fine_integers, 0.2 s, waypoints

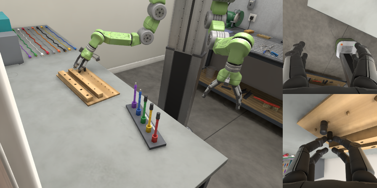R 436 -536 46, 39 -42 -82, 74 68 0, 12, tips 18 -13 147, 18 15 147, -18 12 146, -18 -12 146. L 451 376 179, 0 0 -100, 0 -100 0, 126, tips 18 74 147, 18 -74 147, -18 -74 147, -18 74 147. Base. Camera 1311 424 670, -74 -39 -54, -51 86 8
43609,-53637,4586,10350,23487,-3228,1216,1803,-1320,14678,1842,1495,14678,-1842,1212,14640,-1842,-1248,14637,45133,37567,17941,-31407,-1,30,12610,1842,7400,14657,1842,-7407,14654,-1842,-7407,14654,-1842,7408,14654,0,0,0

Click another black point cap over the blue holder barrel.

43637,-53632,4528,10350,23495,-3225,1443,1804,-1465,14643,1842,1614,14642,-1842,712,14640,-1842,-848,14637,45152,37548,17940,-31411,0,24,12610,1842,7402,14656,1842,-7410,14652,-1842,-7410,14652,-1842,7410,14652,-6,-1,-1
